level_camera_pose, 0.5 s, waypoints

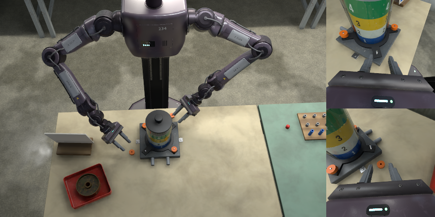R -197 1581 793, 66 64 -40, -52 0 -86, 44. L 76 1572 955, -67 64 -37, -49 0 87, 44. Base. Camera 1643, 0 84 54, 100 0 0
R451895448566564460448500414044 L519893489433564463451500587044 B500500500

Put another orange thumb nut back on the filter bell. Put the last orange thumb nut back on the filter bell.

R451895449565564460448500414044 L518895507446565446430500571044
